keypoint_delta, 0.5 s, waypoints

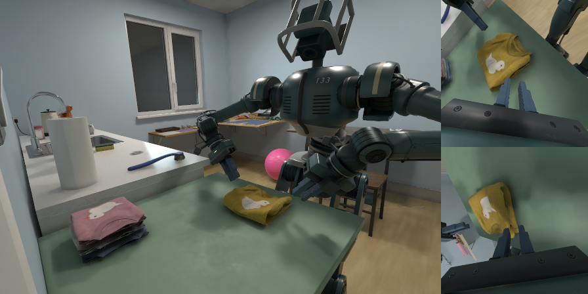R 34 274 714, 41 81 -42, -54 59 60, 18. L 206 265 536, -48 73 48, 84 55 0, 18. Base. Camera 1182, -1 23 97, 100 5 0

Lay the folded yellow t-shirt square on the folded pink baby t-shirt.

R520480481484528518445530556 L497478511532513503491527445 B500500500
